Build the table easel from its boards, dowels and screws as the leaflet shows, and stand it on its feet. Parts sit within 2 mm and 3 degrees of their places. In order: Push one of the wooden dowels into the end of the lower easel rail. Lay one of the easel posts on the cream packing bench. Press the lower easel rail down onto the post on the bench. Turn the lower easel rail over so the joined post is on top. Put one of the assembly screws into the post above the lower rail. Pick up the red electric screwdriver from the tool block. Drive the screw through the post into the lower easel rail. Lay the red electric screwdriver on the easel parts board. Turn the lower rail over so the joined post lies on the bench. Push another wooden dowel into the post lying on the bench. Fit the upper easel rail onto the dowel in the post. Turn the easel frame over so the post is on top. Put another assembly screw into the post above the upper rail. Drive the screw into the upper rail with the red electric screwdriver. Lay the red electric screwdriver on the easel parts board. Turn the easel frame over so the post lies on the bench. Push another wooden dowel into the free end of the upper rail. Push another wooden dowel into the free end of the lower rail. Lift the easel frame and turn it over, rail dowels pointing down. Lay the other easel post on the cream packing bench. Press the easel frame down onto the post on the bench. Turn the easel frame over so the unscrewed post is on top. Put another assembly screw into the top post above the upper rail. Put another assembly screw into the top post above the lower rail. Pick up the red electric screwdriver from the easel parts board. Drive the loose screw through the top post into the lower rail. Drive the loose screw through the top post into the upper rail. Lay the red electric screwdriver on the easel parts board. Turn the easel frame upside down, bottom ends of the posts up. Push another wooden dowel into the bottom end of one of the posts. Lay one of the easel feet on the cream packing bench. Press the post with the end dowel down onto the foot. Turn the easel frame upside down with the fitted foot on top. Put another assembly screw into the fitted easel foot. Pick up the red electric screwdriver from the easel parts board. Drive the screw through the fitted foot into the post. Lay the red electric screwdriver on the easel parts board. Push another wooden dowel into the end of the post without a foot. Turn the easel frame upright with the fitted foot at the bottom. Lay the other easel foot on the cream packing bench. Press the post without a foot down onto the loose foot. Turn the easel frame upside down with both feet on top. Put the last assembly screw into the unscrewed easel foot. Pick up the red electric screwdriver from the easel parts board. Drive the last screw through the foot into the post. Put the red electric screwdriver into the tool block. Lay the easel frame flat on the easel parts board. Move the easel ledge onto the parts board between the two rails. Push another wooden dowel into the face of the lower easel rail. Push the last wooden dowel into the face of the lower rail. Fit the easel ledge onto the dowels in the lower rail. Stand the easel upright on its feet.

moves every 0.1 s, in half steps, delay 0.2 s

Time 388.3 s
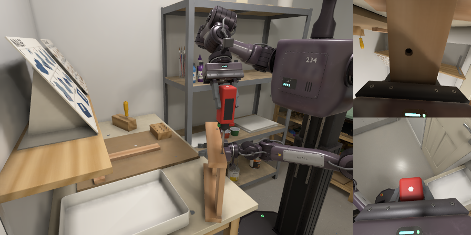C521 R539546384508583445401500485042e540497496 L526612439400501506494499400059e652597388

hold
hold
R498518501
hold
hold
R500520500
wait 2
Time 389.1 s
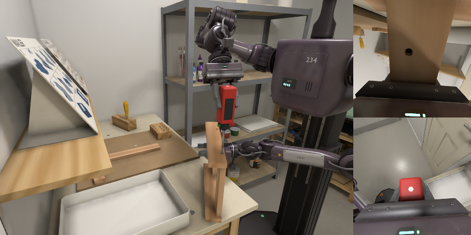C521 R539546385509583445401500485042e539497496 L526612439400501506494499400059e652597388

R498522501
hold
hold
hold
R500524500
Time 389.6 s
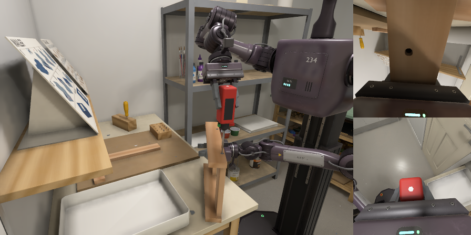C521 R539546385508583445401500485042e539497497 L526612439400501506494499400059e652597388

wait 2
R497526499
Re498506501
hold
R500528500
